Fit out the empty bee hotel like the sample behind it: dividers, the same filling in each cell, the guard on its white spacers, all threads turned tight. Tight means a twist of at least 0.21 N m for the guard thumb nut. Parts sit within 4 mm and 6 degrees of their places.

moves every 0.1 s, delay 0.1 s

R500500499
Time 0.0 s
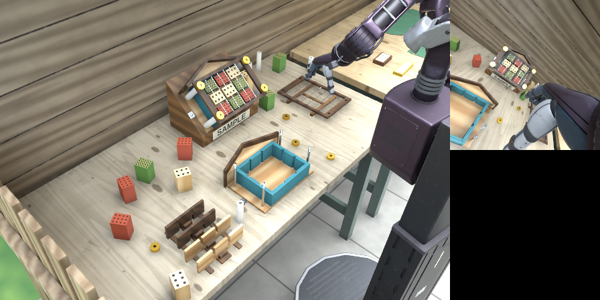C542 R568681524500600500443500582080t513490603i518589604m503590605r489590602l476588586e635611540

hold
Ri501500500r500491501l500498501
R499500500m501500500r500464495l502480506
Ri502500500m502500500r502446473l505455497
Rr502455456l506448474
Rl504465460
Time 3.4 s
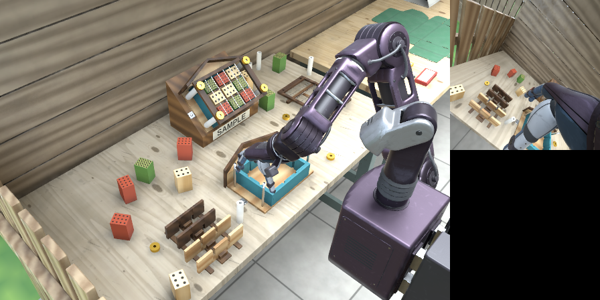C542 R517681428500600500429500570080t513489603i520589604m505590605r492534556l482533550e579611455

hold
hold
R495510502t500502501i500498501m500498500
R489521505t500512501i500485501m500488500
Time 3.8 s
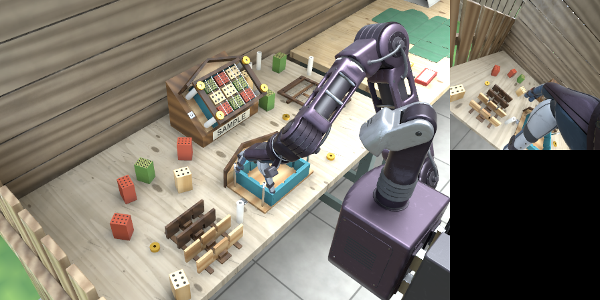C542 R517681428500600500428500570080t513489603i520589604m505590605r492534556l482533550e579611455

R482533508i500486501
R477540510t500513501i500489500m500488500
R475545512t500511500i500491499m500488500
R475546512t500512500i500489500m500488500e463531511
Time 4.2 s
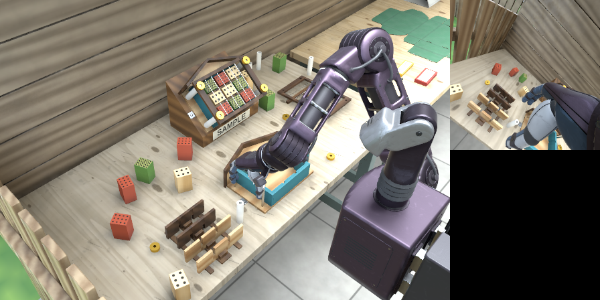C542 R511692431500600500428500570062t513501605i520575606m505578605r492534556l482533550e571616456

R475547512t500512500i500489500m500488500e461543523
R475547512t500503500i500499500m500499500e462554530
R475547512t501513498i500494499m500494498r500500498l500500499e466561530
R475547512t500503500i500497500m500496500r500500499l501500500e472565527
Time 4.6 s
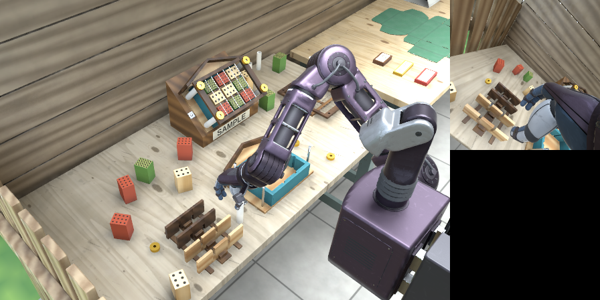C542 R501711436501600500428501570038t513514605i520564605m505565605r492534556l482533550e556632463

R475547511t500503500i500496500r500501500e478567524
R476547511t500503500i500498500m500499500r500500501e484569521
R480547510t501517496i499492498m500493498r500500499l500500498e488567514
R485546508t499500500i500499500m500499500r500499500l499500500e492560508
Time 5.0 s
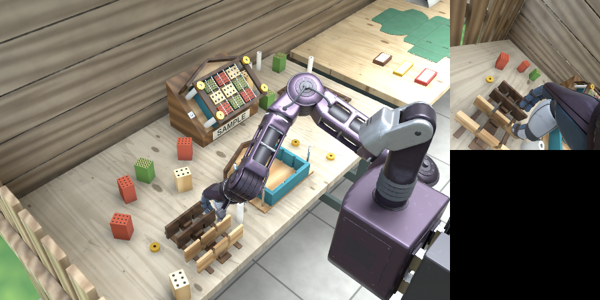C542 R492727440501600499428501570031t513518605i520561605m505562605r492534555l483533550e546657473

R491537504t499496501i500501501e496547504
R496525501i501504501r500500501l500500501e498530501
R499513500e499515500
hold
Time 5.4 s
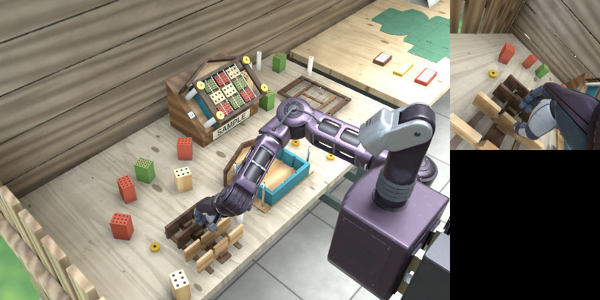C542 R487744443501600500428501570026t512521604i520559605m505560605r492533555l482533550e544676475

hold
R501500499
hold
R501505499t501507500i500495500m500495500
R501514499
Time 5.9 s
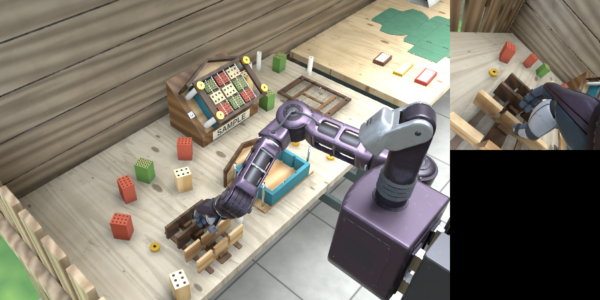C542 R486746443500600500428500570029t512519605i520560605m505560605r492533556l482533550e544677475

R501522499t500507500i500495500m500495500e500522499
R501524499t500506500i500495500m500495500
R502520500t500506500i500495500m500495500
Rt500506500i500495500m500495500
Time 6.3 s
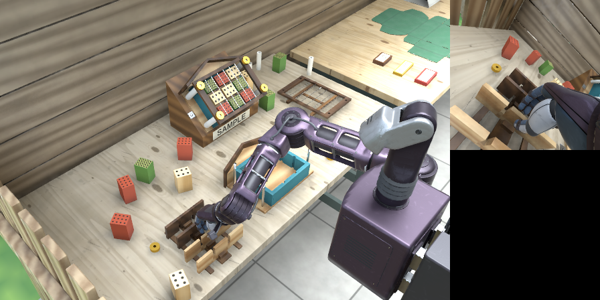C542 R487753443500600500429500570016t513526605i520555605m505555605r492533556l482533550e544684475

Rt500506500i500495500m500495500
Rt500506499i500495500m500495500
R500500499t500502499i500495500m500495500
R500500499t500509497i499497499m500497498
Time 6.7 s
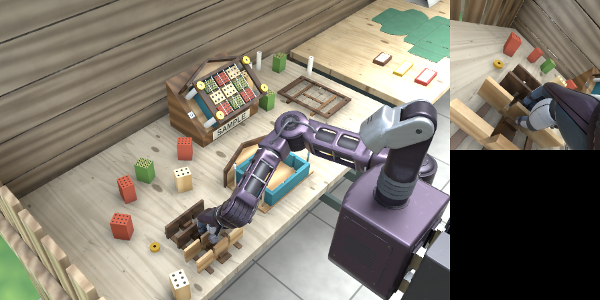C542 R487756443500600500429500570005t513531605i520549606m505549606r492533556l482533550e544686475

Rt502521491i498492496m499492495r500500498l500500498
Rt504532484i497488494m499488493l501500498
R500494499t505533482i497485493m499486492r500500497
R500483499t505531483l501500498
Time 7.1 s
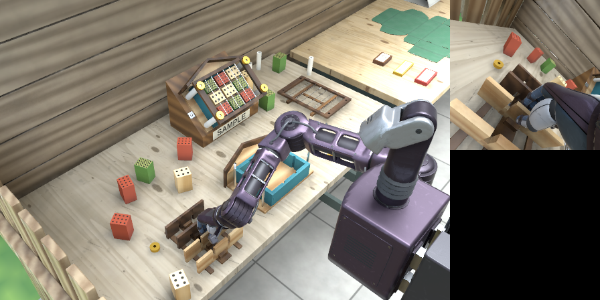C542 R487756443500600500429500570002t512533604i520548605m505549605r492533554l482533549e544686475

R501469500m500485492r500500498e499473503
R501457500r500500498l500500498e501454501
R505451505r500500498l500500498e505443500
R512449512e514435502
